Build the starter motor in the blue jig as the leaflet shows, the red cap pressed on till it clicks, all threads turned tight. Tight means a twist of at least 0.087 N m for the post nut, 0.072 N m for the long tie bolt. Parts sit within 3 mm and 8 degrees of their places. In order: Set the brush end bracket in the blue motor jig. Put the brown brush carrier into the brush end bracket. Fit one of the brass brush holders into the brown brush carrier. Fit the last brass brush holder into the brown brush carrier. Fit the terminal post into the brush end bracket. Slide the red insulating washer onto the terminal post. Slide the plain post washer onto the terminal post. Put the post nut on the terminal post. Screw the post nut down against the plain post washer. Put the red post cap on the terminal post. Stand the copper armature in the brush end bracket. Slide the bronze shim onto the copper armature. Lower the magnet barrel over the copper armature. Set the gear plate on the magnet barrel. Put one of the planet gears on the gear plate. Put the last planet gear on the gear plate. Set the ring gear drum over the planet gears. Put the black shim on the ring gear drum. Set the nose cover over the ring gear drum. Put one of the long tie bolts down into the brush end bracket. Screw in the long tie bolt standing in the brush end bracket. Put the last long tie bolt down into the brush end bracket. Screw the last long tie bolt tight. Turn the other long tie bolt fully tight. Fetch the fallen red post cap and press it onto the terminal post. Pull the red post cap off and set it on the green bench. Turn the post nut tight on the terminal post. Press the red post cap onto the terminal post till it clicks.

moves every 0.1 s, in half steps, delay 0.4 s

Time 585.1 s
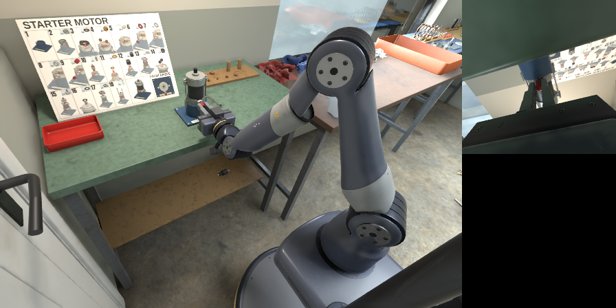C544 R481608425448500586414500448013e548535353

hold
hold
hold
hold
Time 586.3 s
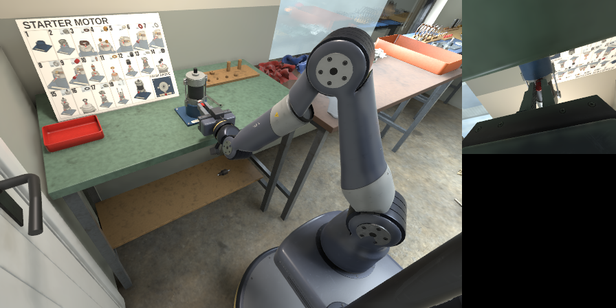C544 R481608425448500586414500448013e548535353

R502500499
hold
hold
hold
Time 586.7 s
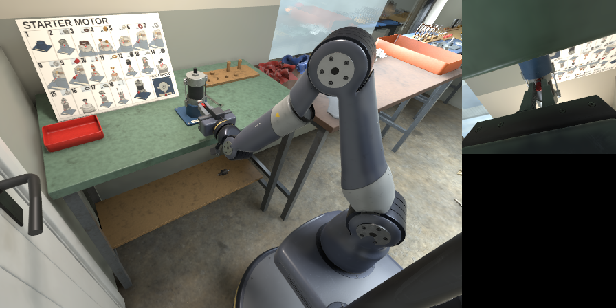C544 R481608424448500586414500448013e548535353

hold
hold
R503498497
R505498493
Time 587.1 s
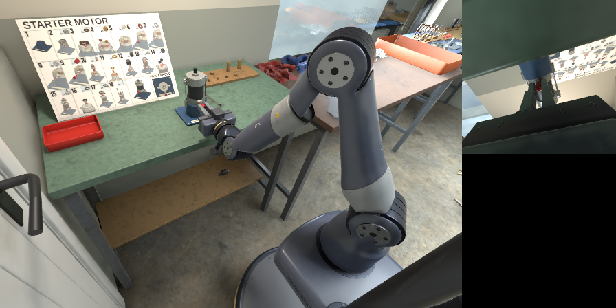C544 R481608424448500586414500448013e548535353

R508498491
R508500488
R508500488
R506498492
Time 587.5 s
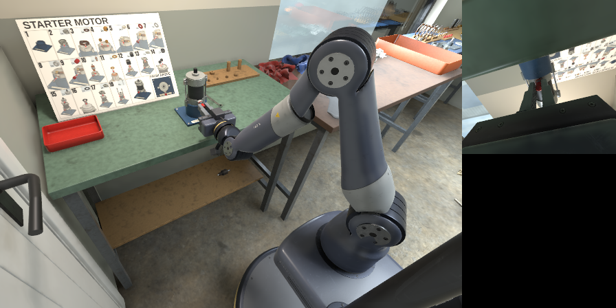C544 R481608424448500586414500448013e548535352

hold
hold
hold
hold
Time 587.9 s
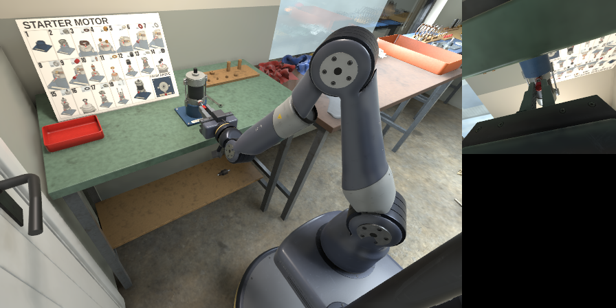C544 R483608421448500586414500448013e548534351

hold
R501498502
R501498504
R498498507
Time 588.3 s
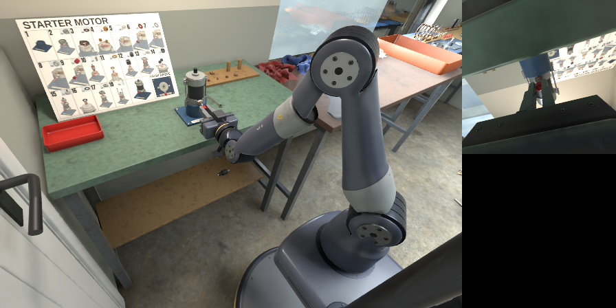C544 R483608421448500586414500448013e549534351

R497498508500500503500
R498498507
R500500506
hold
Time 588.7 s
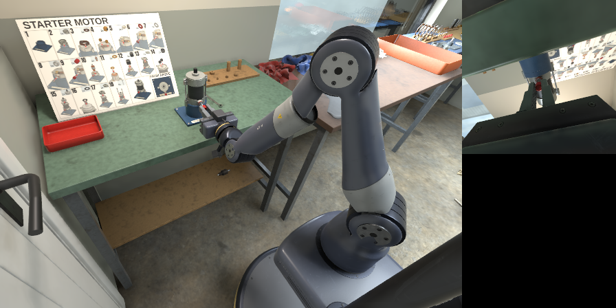C544 R483608422448500586414500448013e549534351

hold
hold
R501498502
R500498503
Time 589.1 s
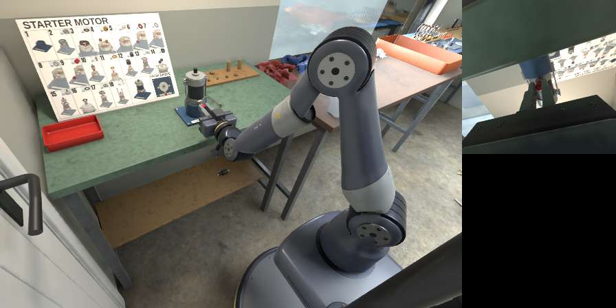C544 R482608423448500586414499448013e548534352

R498498504
R498500507
R500498506
R500498503
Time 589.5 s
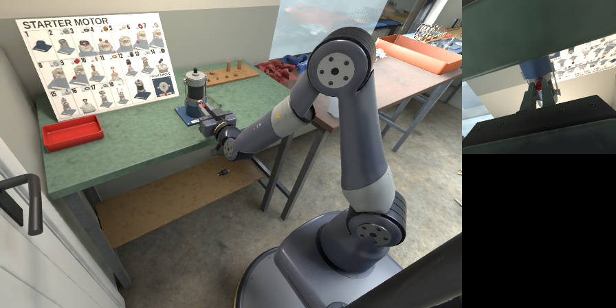C544 R482608423448500586414499448013e548535352

hold
hold
hold
hold
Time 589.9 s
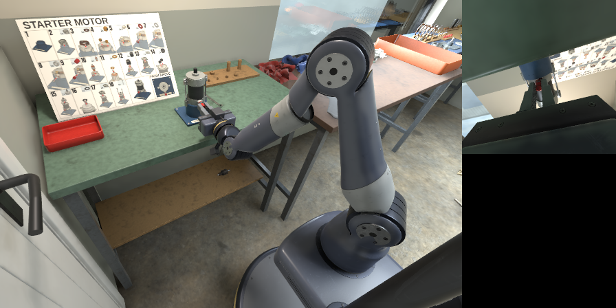C544 R481608424448500586414499448013e548535353

hold
hold
R501498502
hold
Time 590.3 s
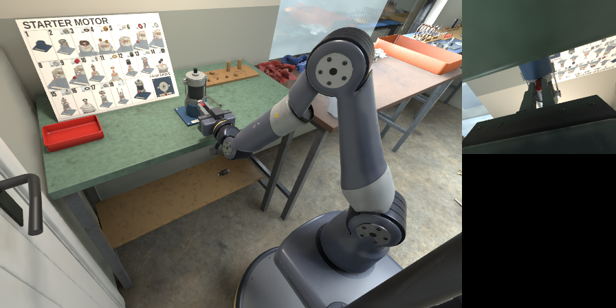C544 R481608425448500586414499448013e548535353

R501500502
R501500502
hold
hold
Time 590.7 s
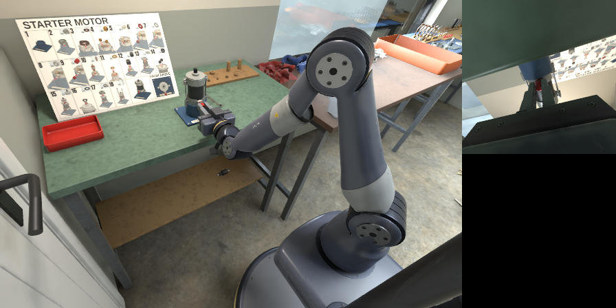C544 R481608425448500586414499448013e548535353

hold
hold
hold
R500498503
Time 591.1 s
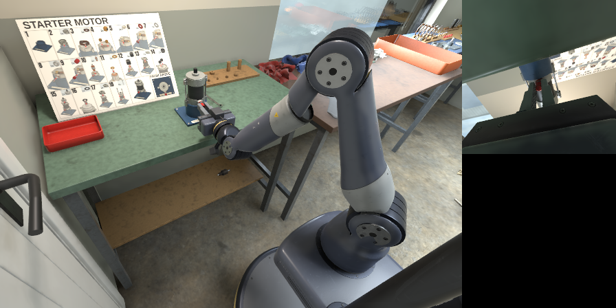C544 R481608425448500586414499448013e548535353

hold
hold
R500500506
hold
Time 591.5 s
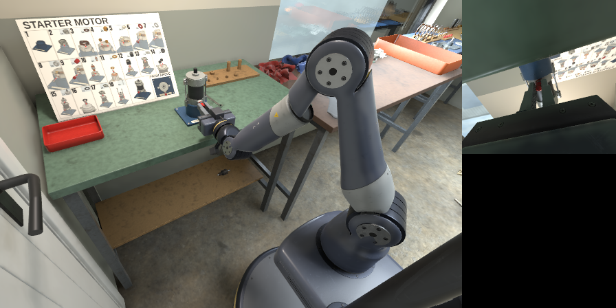C544 R481608425448500586414499448013e548535353

hold
hold
hold
hold
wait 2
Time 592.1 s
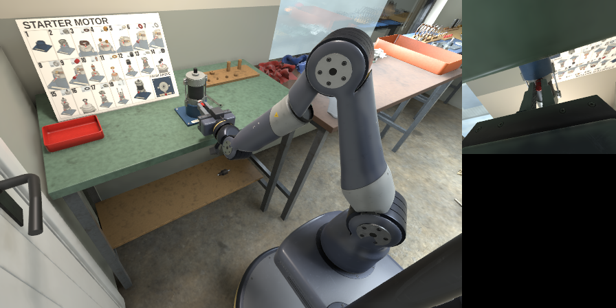C544 R481608425448500586414499448013e548535353

R498498507
hold
hold
hold
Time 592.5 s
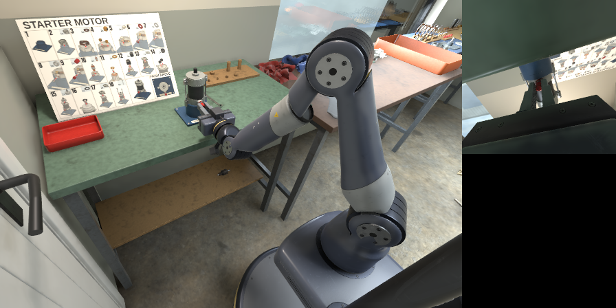C544 R481608425448500586414499448013e548535353

hold
hold
hold
hold
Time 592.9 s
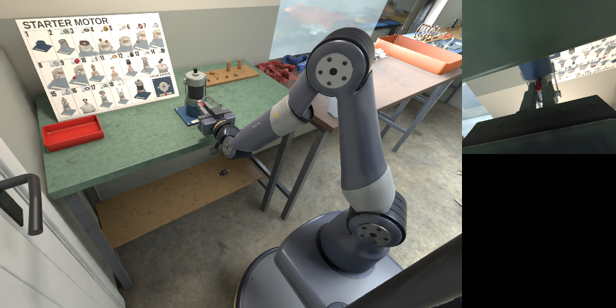C544 R481608425448500586414499448013e548535353

hold
hold
hold
R497500508
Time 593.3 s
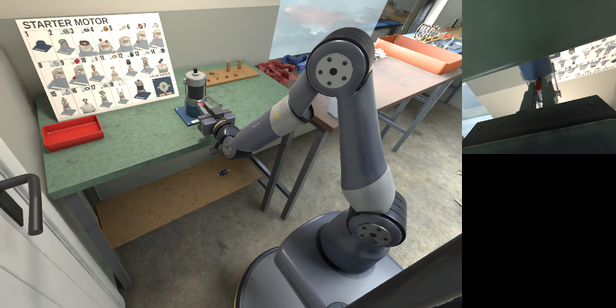C544 R481608425448500586414499448013e548535353

hold
hold
hold
hold
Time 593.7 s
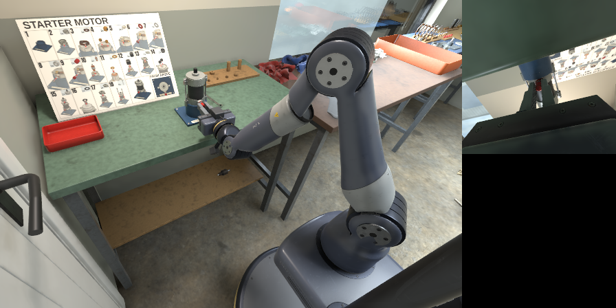C544 R481608425448500586414499448013e548535353

hold
hold
hold
hold
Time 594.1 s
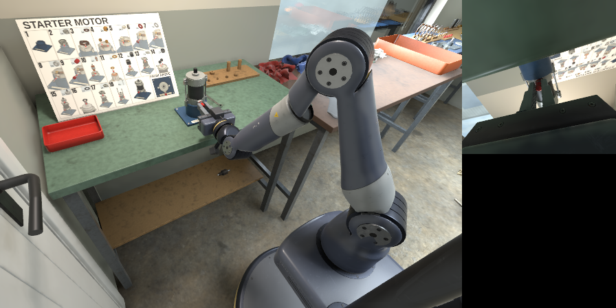C544 R481608425448500586414499448013e547535353

R498500507
R500500503
R501500502
R502498499
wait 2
R503500500
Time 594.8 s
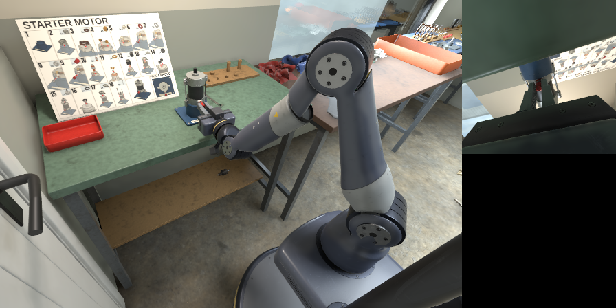C544 R481608425448500586414499448013e548535353

hold
hold
hold
hold
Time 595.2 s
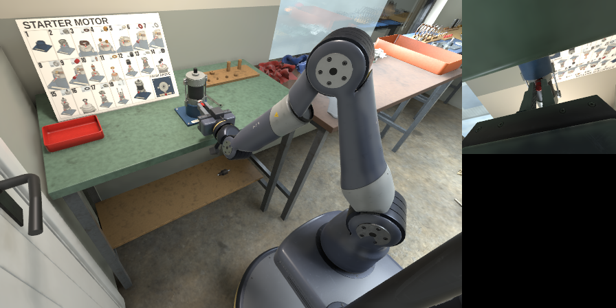C544 R481608425448500586414499448013e548535353

hold
hold
R502498499
R503498497
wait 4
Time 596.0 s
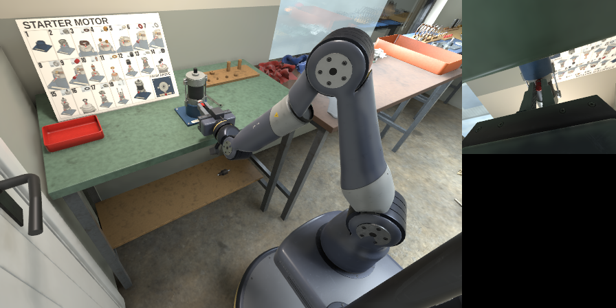C544 R481608425448500586414499448013e548535353

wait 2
R506498495
R510498487
R516500476
R521498469502502499500
R520488480504508499500
R518474500509516498500
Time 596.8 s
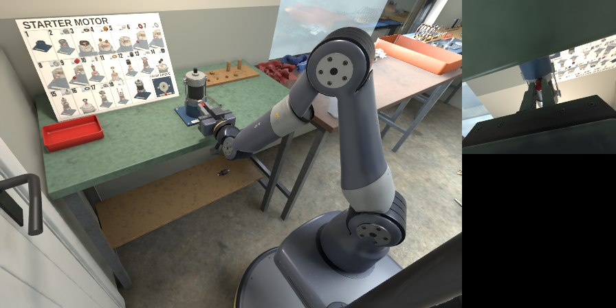C544 R481608424448500586414499448013e548535353

R510452521519528494500
R502430533530536492500
R499414514540534492500
R498404489545530491500
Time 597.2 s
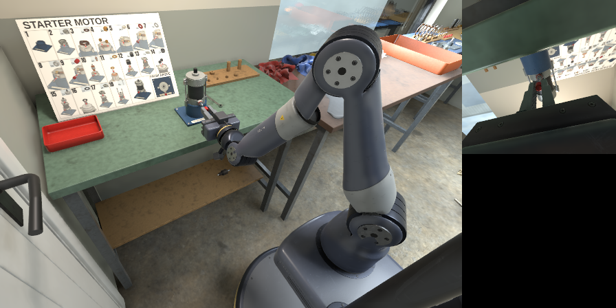C544 R485607419450499587413501450013e549533350

R508414488536536490500
R521436503518548490500
R533470527491564489500
R540504540467572492500
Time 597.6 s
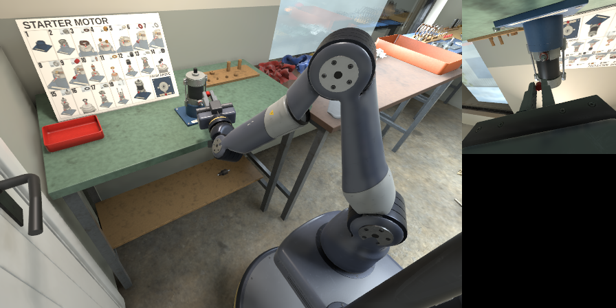C544 R485593423471481594405514473013e546534348

R531534534444568493500
R516552515429556495500
R491566492416540498500
R467570473409524502500
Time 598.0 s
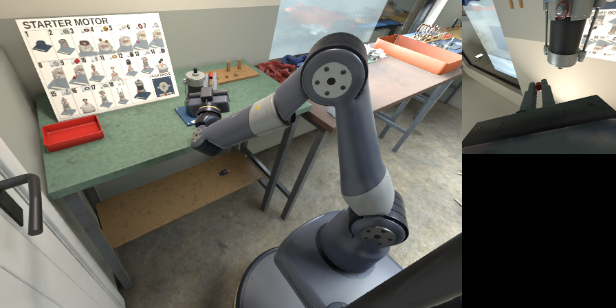C544 R489580424503471596404524510013e542536346

R442570457405506506500
R427566452406492510500
R417566458408482516500
R413568466412478523500
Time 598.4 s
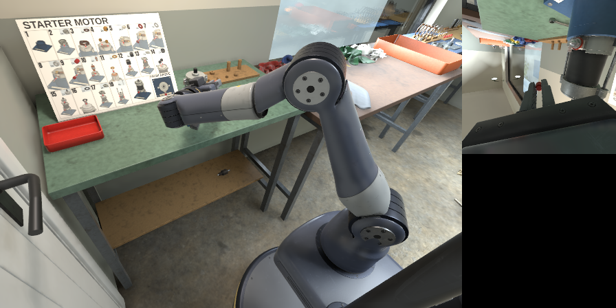C544 R492590428543517589415542533013e536541348

R411564479417472529500
R414556489424468534500
R427544494436468533500
R442532494452472530500
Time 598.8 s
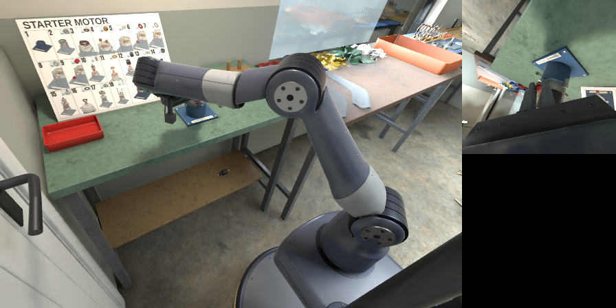C544 R476605418539572557413549498013e530548353

R463522497470480523500
R484514500485490513500
R497508500
R502508499
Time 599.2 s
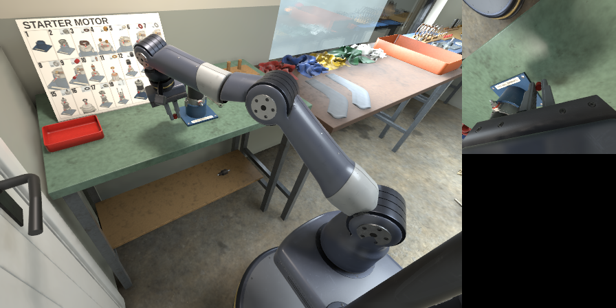C544 R457617415511598514411516458013e524563365

R503510500
R503514500
R503510500
R503504500
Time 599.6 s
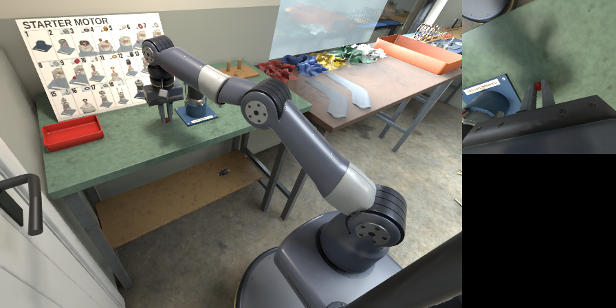C544 R452621414500600499415499448013e524568370

hold
hold
hold
hold
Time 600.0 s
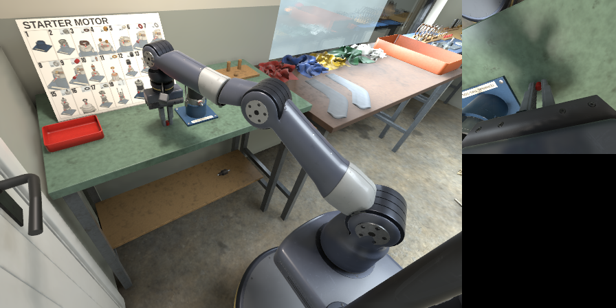C544 R452624414500600499415499448013e524568370

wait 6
R504500499
hold
hold
R502500499
hold
R502500499500500500510
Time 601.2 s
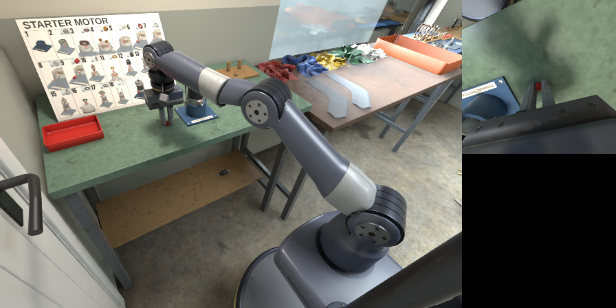C544 R452624414500600499415499448013e524568370

hold
hold
hold
hold
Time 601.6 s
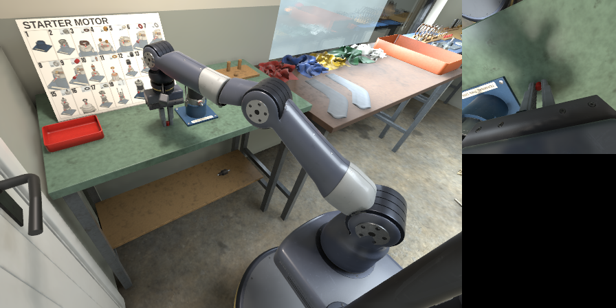C544 R452624414500600499415500448013e524568370

R503494500
R503488500
R503476500
R504466499
R504468499
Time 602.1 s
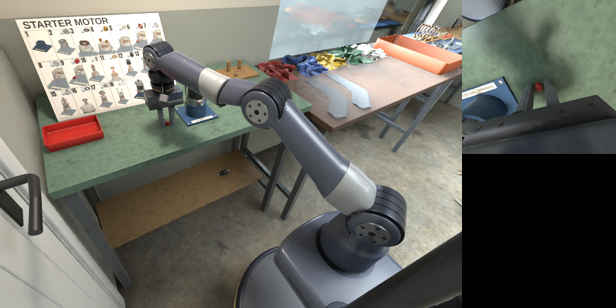C544 R452624414500600499415500448023e524568370

R503476497
R502486499
hold
R503498500
